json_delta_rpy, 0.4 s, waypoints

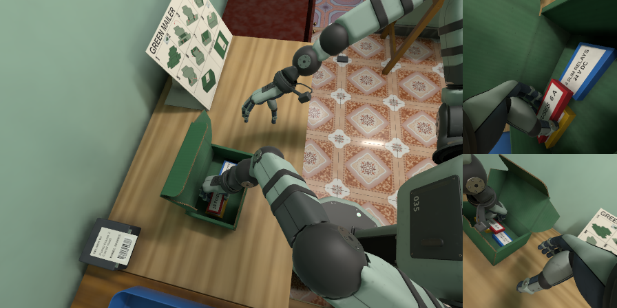R 512 -206 942, -3 37 -93, 98 20 5, 70, tips 13 -2 105, 18 80 106, 3 80 105, -10 81 102. L 589 31 835, 0 32 -95, -100 1 1, 38, tips 14 -8 104, 17 -58 105, 4 -59 105, -11 -54 102. Base. Camera 450 149 1510, 18 -36 -92, -95 -29 -7

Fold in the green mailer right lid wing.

{"right": {"position": {"x": 43.8, "y": -0.8, "z": -7.6}, "rotation": {"roll": 16.9, "pitch": 1.1, "yaw": -0.6}, "thumb": {"thumb_x": 0.1, "thumb_y": 0.6, "thumb_z": 0.0}, "index": {"index_x": 0.0, "index_y": -0.3, "index_z": 0.0}, "middle": {"middle_x": 0.0, "middle_y": -0.3, "middle_z": 0.0}, "ring": {"ring_x": 0.0, "ring_y": 0.2, "ring_z": 0.0}}, "left": {"position": {"x": -1.6, "y": 0.3, "z": -14.5}, "rotation": {"roll": -0.1, "pitch": 0.0, "yaw": 0.0}, "grip": 0.29, "thumb": {"thumb_x": -0.1, "thumb_y": -12.5, "thumb_z": 0.0}, "index": {"index_x": -0.1, "index_y": 6.8, "index_z": -1.3}, "middle": {"middle_x": 0.0, "middle_y": 2.4, "middle_z": -0.2}, "ring": {"ring_x": 0.8, "ring_y": -0.5, "ring_z": 0.1}}}
